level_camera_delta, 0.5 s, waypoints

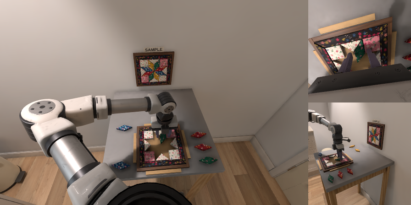R 44 605 370, 1 100 0, 100 -1 8, 44. Base. Head -4 46. Camera 639, 0 72 70, 100 0 0

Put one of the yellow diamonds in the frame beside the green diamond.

R366488615500462500500 B500500500
